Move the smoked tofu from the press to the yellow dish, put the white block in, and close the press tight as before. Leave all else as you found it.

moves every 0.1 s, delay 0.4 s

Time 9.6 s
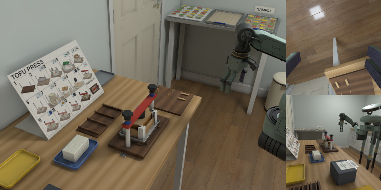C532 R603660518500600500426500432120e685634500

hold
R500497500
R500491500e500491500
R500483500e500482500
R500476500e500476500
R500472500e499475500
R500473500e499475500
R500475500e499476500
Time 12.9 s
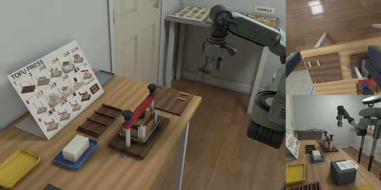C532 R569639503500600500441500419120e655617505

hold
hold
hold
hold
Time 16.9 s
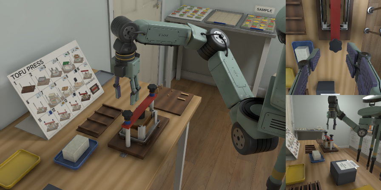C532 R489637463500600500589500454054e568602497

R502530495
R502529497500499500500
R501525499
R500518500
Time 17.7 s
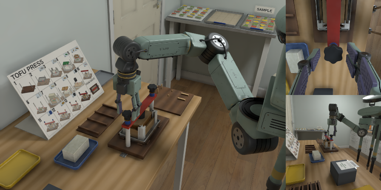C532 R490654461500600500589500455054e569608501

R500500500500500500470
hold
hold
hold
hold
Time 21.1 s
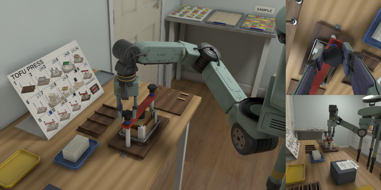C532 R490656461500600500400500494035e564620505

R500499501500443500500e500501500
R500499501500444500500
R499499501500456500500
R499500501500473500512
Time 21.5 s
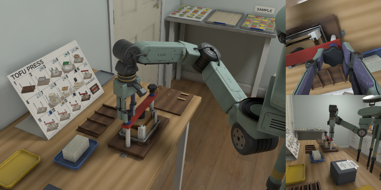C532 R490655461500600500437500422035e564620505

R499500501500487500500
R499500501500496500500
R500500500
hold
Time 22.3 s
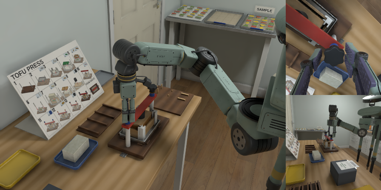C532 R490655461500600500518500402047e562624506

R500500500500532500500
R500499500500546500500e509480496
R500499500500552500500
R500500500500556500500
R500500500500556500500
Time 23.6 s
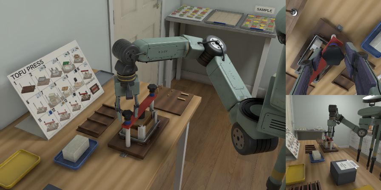C532 R490655461501600500400501494047e568611502

R500500500500557500500e498504501
R500500500500557500500e501498499
R500500500500557500500e501499500
R500500500500557500500e500501501
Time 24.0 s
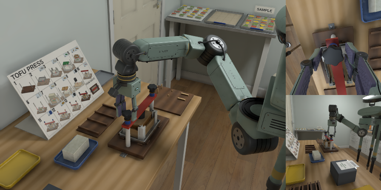C532 R490655461500600500427500568047e568611502

R500500500500556500500e500502501
R500500500500557500500e499504501
R500500500500558500500e502498499
R500500500500557500500e500500500
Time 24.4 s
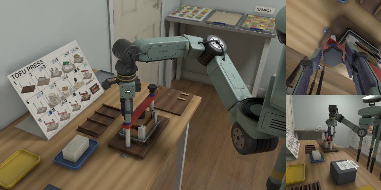C532 R490655461500600500499500600047e568611502

R500500500500557500500e501498500
R500500500500557500500e499502501
R500500500500558500500e499503501
R500500500500554500500e499501500
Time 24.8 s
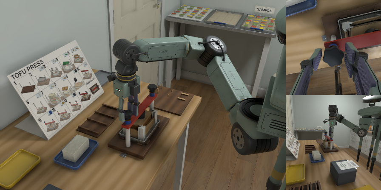C532 R490655461500600500571500570047e568612503

R500500500500543500500
R500500500500528500500
R500500500500514500500
hold
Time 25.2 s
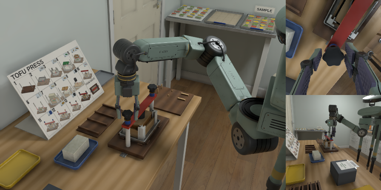C532 R490655461500600500600500497047e568612503

hold
R500500500500499500479
hold
hold
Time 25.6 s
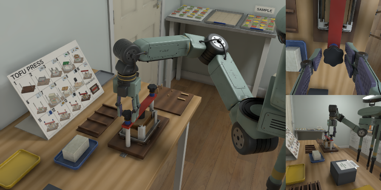C532 R490655461500600500593500462047e569609502

hold
hold
hold
hold
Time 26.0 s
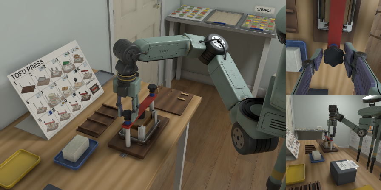C532 R490655461500600500593500463040e569609502

hold
R500500500500485500500
R500500500500468500500e493516506
R500500500500454500500
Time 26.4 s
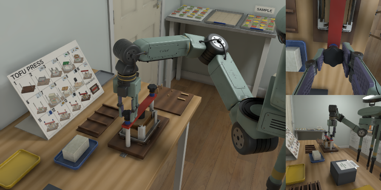C532 R490655461500600500593500463035e569609502

R500500500500448500500
R500500500500443500500
R500500500500443500500e494513503
R500500500500443500500e497507501
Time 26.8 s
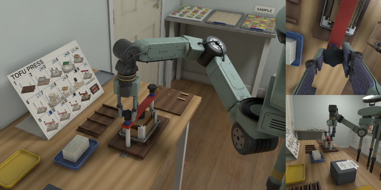C532 R490655461500600500600500491035e568612503

R500500500500443500500e500500500
R500500500500443500500e500500500
R500500500500443500500e501498500
R500500500500443500500e500501500
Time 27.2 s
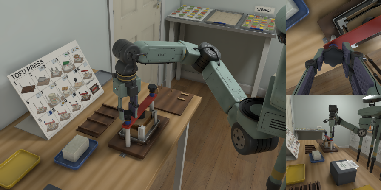C532 R490655461500600500576500565035e565620505

R500500500500443500500e501499500
R500500500500443500500e500500500
R500500501500443500500e501499500
R500500501500442500500e500501500
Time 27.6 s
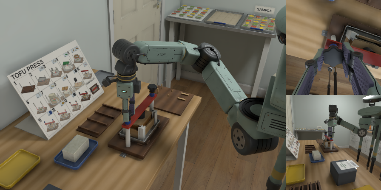C532 R490655461500600500506500600035e564620505

R500500501500444500500e501499500
R500500501500442500500e500502501
R500499501500443500500e501499500
R500499501500443500500e499501500
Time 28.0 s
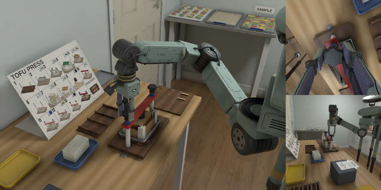C532 R490655461500600500432500574035e564620505

R500499501500443500500e501498500
R500499501500443500500e500500500
R500499501500443500500e502498500
R500499501500443500500e500501500
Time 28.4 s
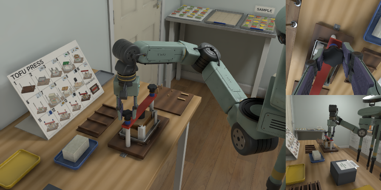C532 R490655461500600500400500501035e564620505

R500499501500443500500e500499500
R499499501500443500500e499500500
R499499501500445500500
R499499501500459500500
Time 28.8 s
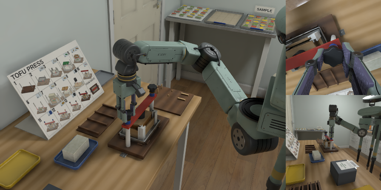C532 R490655461500600500430500428035e565620505

R499499501500473500512
R499500501500487500500
hold
R500500500
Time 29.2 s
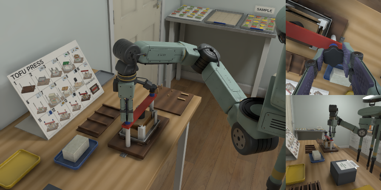C532 R490655461500600500501500400035e564621505

R500500499500500500500
hold
R500500500
hold
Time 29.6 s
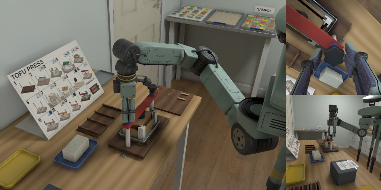C532 R490655461500600500518500402047e563624506

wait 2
R500500500500515500500
R500500500500532500500
R501500500500546500500e509481496
R501499500500552500500
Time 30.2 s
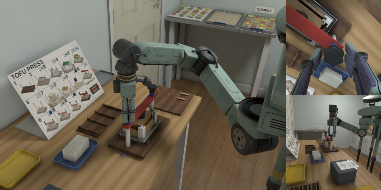C532 R490655461500600500518500402047e563624506

R500499500500555500500
R499500500500556500500
R500500500500558500500e507485495
R500500500500558500500e504491497
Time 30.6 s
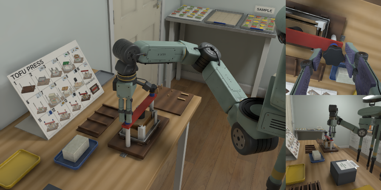C532 R490655461500600500470500405047e565619505

R500500500500556500500e500501501
R500500500500556500500e500502501
R500500500500557500500e500503501
R500500500500558500500e502498499
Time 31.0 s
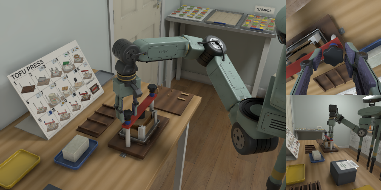C532 R490655461500600500410500456047e568611503

R500500500500556500500e501499500
R500500500500557500500e500502501
R500500500500556500500e500501501
R500500500500558500500e500500500
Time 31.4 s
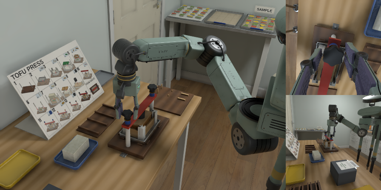C532 R490655461501600500406501534047e568611502

R500500500500558500500e502497499
R500500500500557500500e500502501
R500500500501557500500e500501501
R500500500500556500500e499502501
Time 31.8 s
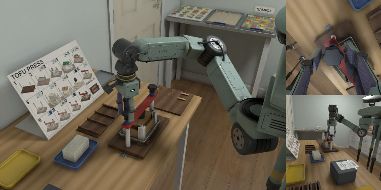C532 R490655461500600500460501592047e568611503

R500500500500557500500e501498499
R500500500500557500500e500500500
R500500500500556500500e499502501
R500500500500557500500e500500500
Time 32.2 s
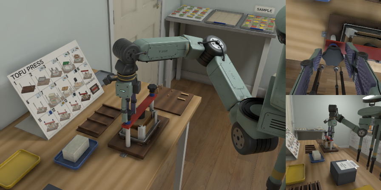C532 R490655461500600500539500592047e568611503

R500500500500557500500e500499499
R500500500500555500500e501497499
R500499500500543500500
R500500500500528500500
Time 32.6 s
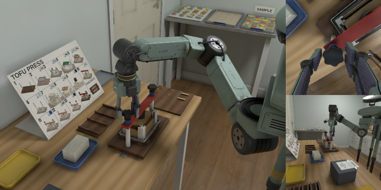C532 R490655461500600500593500536047e568612503

R500500500500514500500
hold
hold
R500500500500499500479
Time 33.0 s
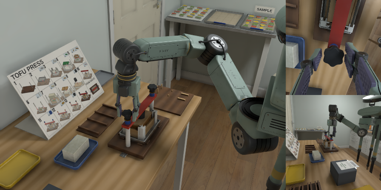C532 R490655461500600500595500469047e569610502

hold
hold
hold
hold
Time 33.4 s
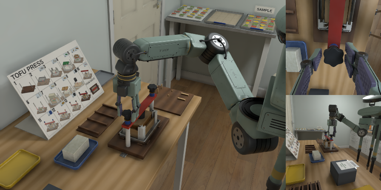C532 R490655461500600500592500462047e570608502

hold
hold
hold
R500500500500485500500
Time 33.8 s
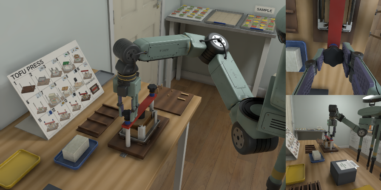C532 R490655461500600500593500462035e570608502

R500500500500468500500e493516506
R500500500500455500500
R500500500500447500500
R500500500500443500500
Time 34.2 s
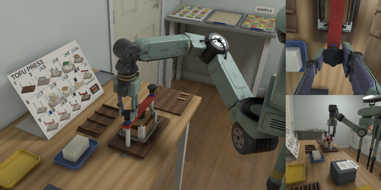C532 R490655461500600500593500464035e570608502

R500500500500442500500
R500500500500443500500e496508501
R500500500500444500500e499502500
R500500500500443500500e500498499
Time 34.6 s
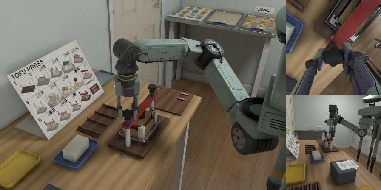C532 R490655461500600500596500529035e567615504

R500500500500442500500e500502501
R500500500500442500500e501498500
R500500500500442500500e500500500
R500500500500443500500e502498500
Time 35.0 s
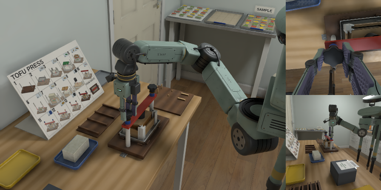C532 R490655461500600500546500589035e564620505

R500500501500443500500e500503501
R500500501500443500500e501499500
R500500501500443500500e500501500
R500500501500442500500e501498500
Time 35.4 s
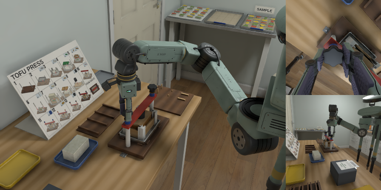C532 R490655461500600500466500594035e564620505

R500500501500443500500e500502501
R500500501500444500500e501498500
R500500501500444500500e500501500
R500500501500442500500e500498499
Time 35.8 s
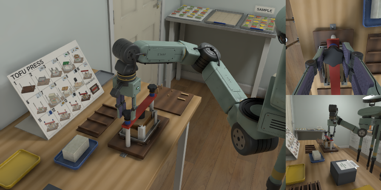C532 R490655461500600500409500540035e564620505

R500500501500443500500e499501500
R500500501500443500500e501498500
R500500501500443500500e499501500
R499500501500443500500e500499499
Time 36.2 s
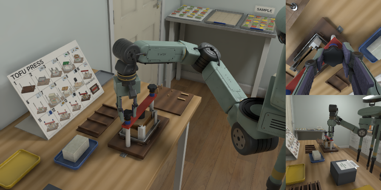C532 R490655461500600500407500462035e564620505

R499500501500445500500
R499500501500457500500
R499500501500472500512
R499500501500487500500
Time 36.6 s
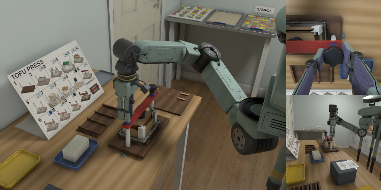C532 R490655461500600500463500407035e564620505

hold
hold
R501500499500500500500
hold
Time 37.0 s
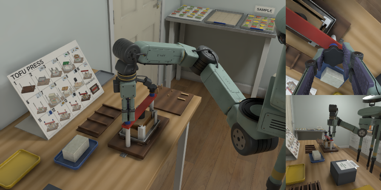C532 R490655461500600500517500401037e563623506

R500500500
hold
hold
R500500500500515500500e504491499
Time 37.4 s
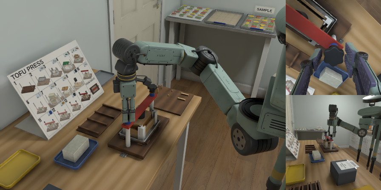C532 R490655461500600500518500402047e563623506

R500500500500532500500
R500499500500546500500
R500500500500552500500
R500500500500556500500
R500500500500558500500
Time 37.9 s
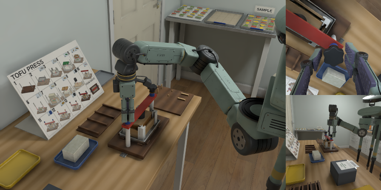C532 R490655461500600500504500400047e563622505

R500499500500557500500e506488496
R500500500500556500500e503495498
R500500500500557500500e501500500
R500500500500557500500e502497499
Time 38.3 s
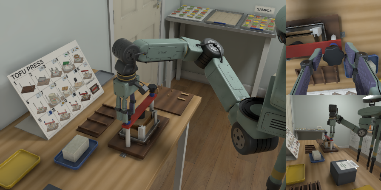C532 R490655461500600500435500424047e566615504

R500499500500557500500e501500500
R500500500500557500500e500502501
R500500500500558500500e500501501
R500500500500558500500e499503502
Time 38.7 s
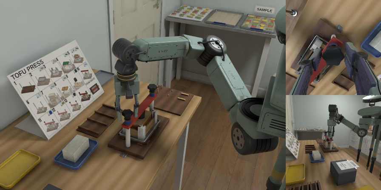C532 R490655461501600500400501494047e568611502

R500500500500557500500e501499500
R500500500500557500500e500501500
R500500500501558500500e501498499
R500500500500557500500e500501500
